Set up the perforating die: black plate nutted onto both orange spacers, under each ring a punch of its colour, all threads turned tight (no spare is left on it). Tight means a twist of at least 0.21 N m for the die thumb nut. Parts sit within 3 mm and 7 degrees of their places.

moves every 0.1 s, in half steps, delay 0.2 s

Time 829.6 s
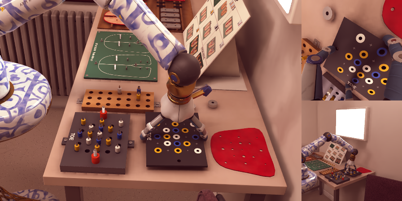C535 R520664455499594533502533406140t500445651i583534640m417535640e458566470

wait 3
R500494500
R500488500
R500478500
R500470500
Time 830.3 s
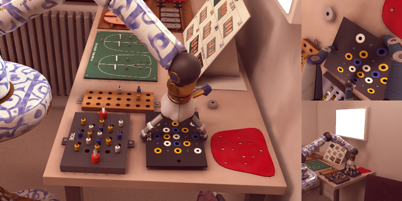C535 R520664455499594533502533406140t500445651i582533640m417535640e458566470

R500460500
R496452499
R480452499
R462454499498502500500
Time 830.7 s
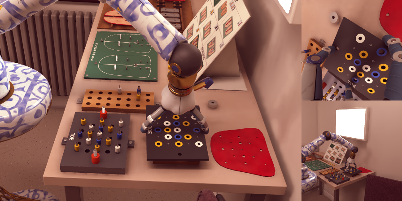C535 R520657455500594533501533406140t500445651i582533640m417535640e457563470

R443464497
R433474495
R427484495498500502500
R425488496
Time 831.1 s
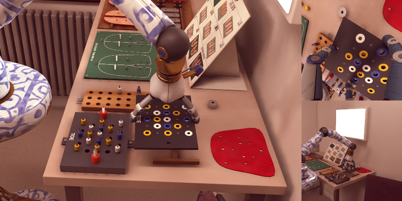C535 R511649455500595532501532405140t500445651i582533640m417535640e450554472

R423490496496502502500
R423492496
R423496496
R425498496498500502500
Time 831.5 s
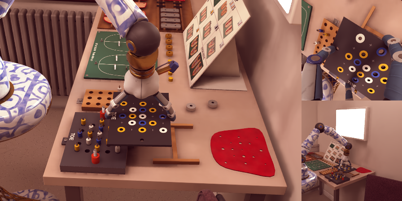C535 R495646454500595531499531405140t500445651i582533640m417535640e439544473

R429500495496500502500e460476505
R433502497497502504500
R441504498
R451508496
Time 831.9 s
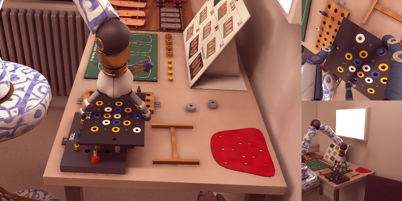C535 R479646453500595530499530405140t500445651i582533640m417535640e429537473

R465512496
R482516498498500500500
R492514499
R498510498
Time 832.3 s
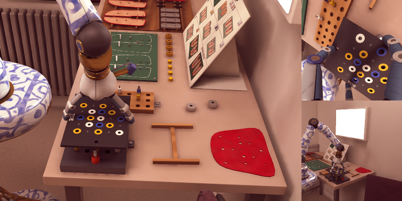C535 R470649452499596530498530405140t500445651i582533640m417535640e424534473

hold
R500500500
hold
hold
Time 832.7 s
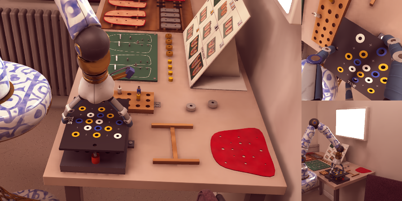C535 R469651452499596529497529404140t500445651i582533640m417535640e425535472

R500500500498500500500
R500506500496500502500
R500508500
R500506500
R500506498
R500508500
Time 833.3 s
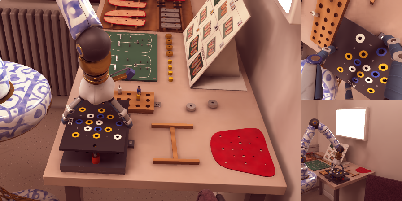C535 R469652452498596528497528404140t500445651i582533640m417535640e426535473

R500508500
R500508500
R500508500
R500510500
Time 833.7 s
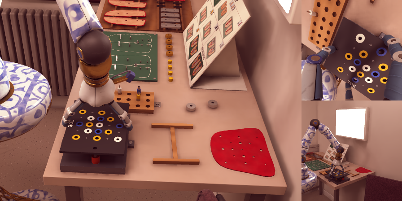C535 R469654452498596528497528404140t500445651i582533640m417535640e427536473

R498510500
R498510500
R500510498
R502508498
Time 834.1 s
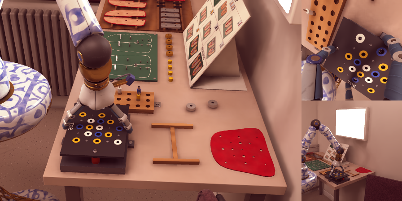C535 R469656452498596528497528404140t500445651i582533640m417535640e429537473

R500508498t500502500
R500506500
R500500500500500500500
R500498500
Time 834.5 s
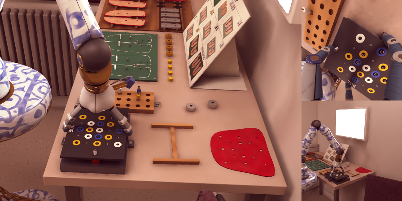C535 R469659452498596528497528404141t500443651i582533640m417535640e430538472

Ri465493509
hold
Rm535492509
hold
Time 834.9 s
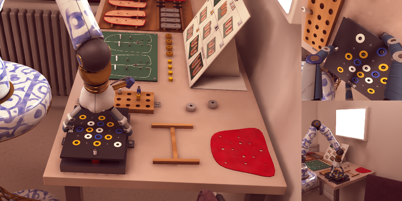C535 R469658452498596528498528404141t500443651i582533640m417535640e430538472

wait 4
Rt500499500i510507494m491506494
Rt500499500i512508493m489508493
Rt500501500
Rt500501500i508505494m492505494
Ri502501498m498501498
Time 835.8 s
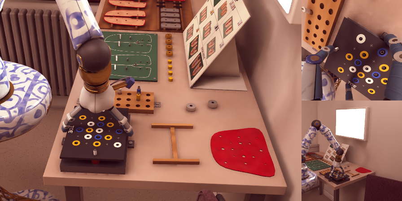C535 R469659452498596528498528404142t500443651i588537637m412538637e430538472

hold
Rm501499500
Ri499499500
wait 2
R500488500
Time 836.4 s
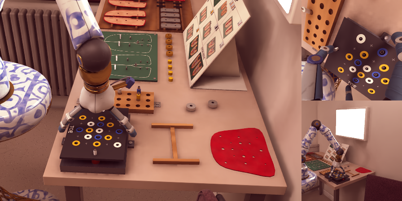C535 R469658452498596528497528404142t500443651i593540633m408540634e430538472

R500476500498500500500i501501499
R500462500490500499500
R500452502482500498500i502504499m498504499
R499452504476500499500i502509498m498508498
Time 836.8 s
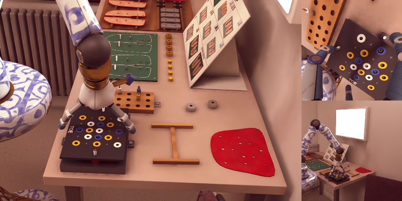C535 R469655452498596526497526404142t500443651i592539634m408540634e428537473

R498458502472500500500i499509500m501509500
R500470502472500500500i499508499m501508499
R502482502476502499500i499505500m501506500
R502492502i500504499
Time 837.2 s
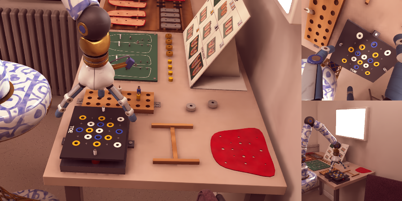C535 R469646452500600508498508400142t500444651i593548633m407548633e416531477

R500498500496500499500m500502500
hold
R500500500
Rt500501500
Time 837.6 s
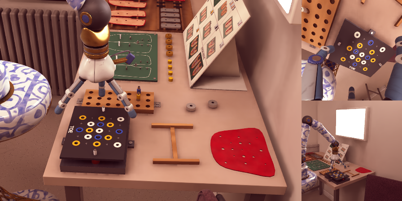C535 R469644452501600500497500400142t500443651i592553632m407553632e412530478

Rt500497500i497498503m503498503
Rt500490499i490495508m510494508
Rt500480498i483491513m517490512
Rt500479496i482490512m518490511
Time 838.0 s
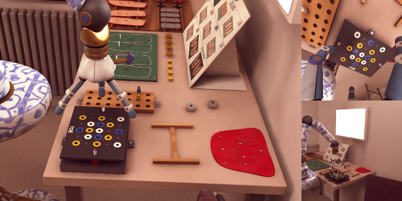C535 R469644452501600500497500400142t500442651i591552633m409553633e412530478

Rt500485497i486492508m513493508
Rt500492498m507496504
hold
hold
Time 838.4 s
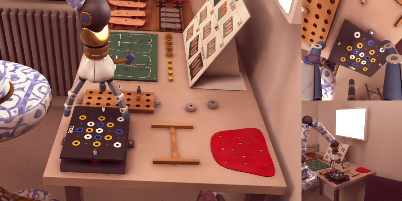C535 R469644452501600500497500400142t500420647i573542646m427542645e412530478

R519500510500478500500t500502499i497498500m503498500
R545500522500454500500t500508499i492495500m508496500
R571504533500440500500t500511500i489494500m510494500
R586504539500432498500t500511500i490494500m510494500
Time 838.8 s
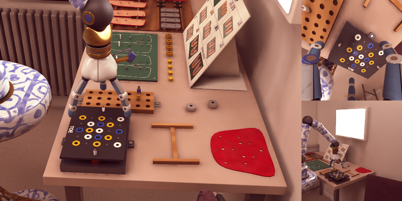C535 R472644454501600500508500400142t500420647i569540646m430540647e413530479

R592504543500430498500t500509500i490494500m510494500
R594504544499430496500t500507500i490494500m510494500
R594506544499430496500t500505500i489494500m510494500
R594506544499430496500t500505500i489494500m510494500
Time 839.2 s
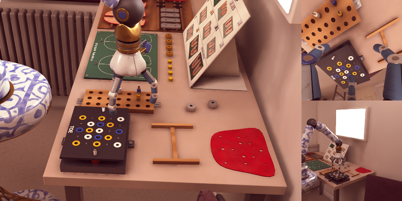C535 R491645462500600499555499416116t500433647i556533647m443533647e425535483

R594506544499430496500t500506500i489494500m510494500
R594506542499430496500t500508500i489494500m510494500
R594508542499430496500t500509500i490494500m510494500
R594510544499428496500t500509500i490494500m510494500
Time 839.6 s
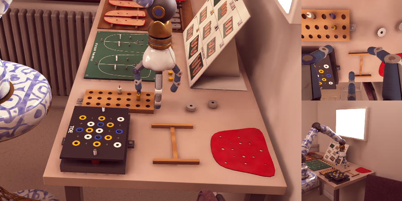C535 R511646472502600499589498455093t500440647i544525647m455526647e437544484

R594512544499430496500t500509500i490494500m511494500
R594512542499430496500t500509500i490494500m511494500
R594516542498430496500t500511500i495497500m510495500
R592520541498430496500t500512500i496497500m505497500
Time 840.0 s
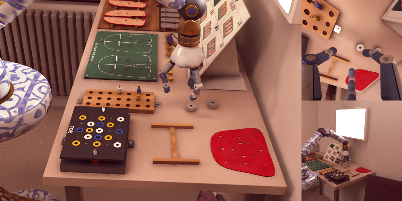C535 R531649481503600500600497506067t500451647i532519647m466519647e451556484

R577528534499434496500t500512500i497498500m504498500
R560534527499442496500t500509500i499500500m501499500
R534528514499466496500t500506498i490494497m511494496
R513518504499488496500t500502500i499499500m501500500
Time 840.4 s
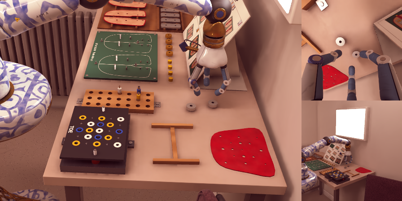C535 R549654489504600501584496554048t500465647i527515647m474515647e464579483

R500508500t500503499i497498499m503498499
R500504500t500510497i491495496m509495496
Rt500500501i501501501m498501501
Rt500499501i504502501m495503501
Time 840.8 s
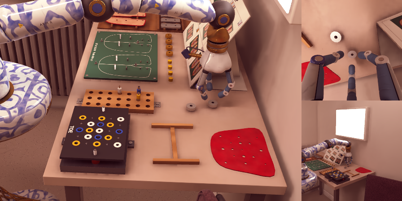C535 R551657490505600501578495562039t500470646i523513646m478513646e467587483

Ri507504503m492504503
hold
hold
R504518499
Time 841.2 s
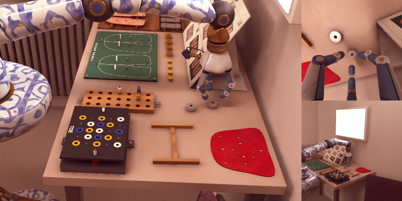C535 R552658490506600501578495562041t500471646i524514646m476514646e467587483

R506534499
R506538499
R504528499
R502520500
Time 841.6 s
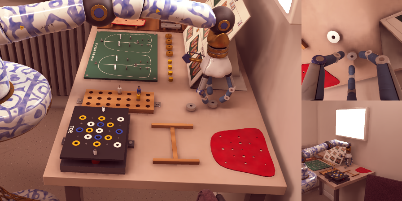C535 R552662490505600500579496562042t500471646i525514647m475514647e468590483

R500514500
R500508500
hold
R500502500
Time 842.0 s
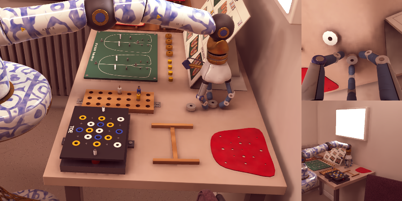C535 R553666490505600501579495562042t500471646i525514647m475514647e469593483

hold
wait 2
Rt500504500i495498500m505498500
hold
Rt500504500i495497500m505497500
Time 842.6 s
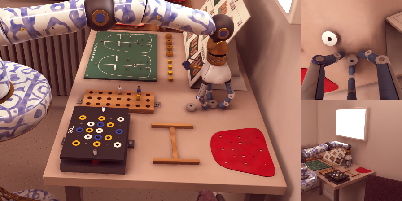C535 R553667490506600501579495562042t500471646i525514647m475514647e469593483

Rt500504500i495497500m505497500
Rt500504500i495497500m504497500
Rt500504501i495497500m505497500
Rt500504500i500500499m501500499
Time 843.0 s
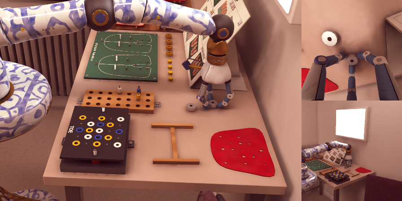C535 R553667490506600501579495562031t500476646i520512647m480512647e469593483

Rt500501500i498499499m502499499
Rt500503498i494496497m506497497
Rt500506497i489494495m511494495
Rt500508496i487493494m513492494
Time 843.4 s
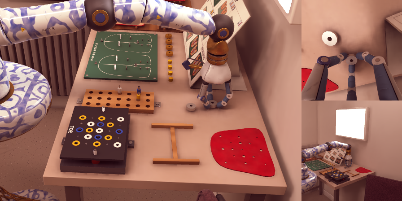C535 R553667490506600501579495562027t500479647i519511647m481511647e469593483

hold
R500496500m511494495
R500494500t500508497m511494495
R498480498
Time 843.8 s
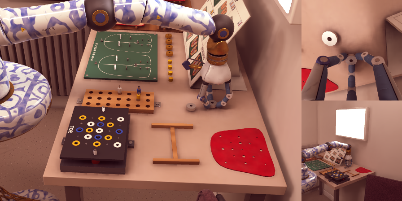C535 R553667490506600501579495562024t500479646i517509646m483509646e469593483

R498456498
R488436498500494500500
R473430491500482500500
R452434486500474500500
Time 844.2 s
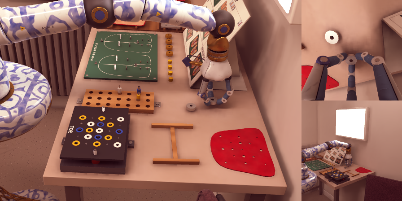C535 R553662490506600501579495562024t500479646i517509646m483509646e468591483

R431444479500472500500e445380495
R414458475500470502500e434386492
R408466472500470502500
R407474470498470502500
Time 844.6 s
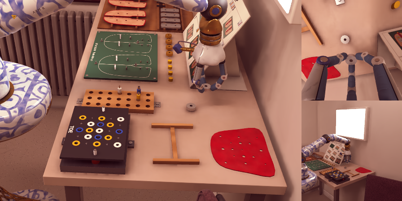C535 R543649487506600502567495574024t500479646i517509646m483509646e460569482

R405480468498470502500
R403484470500470502500
R403486470500470502500
R405490468498470502500
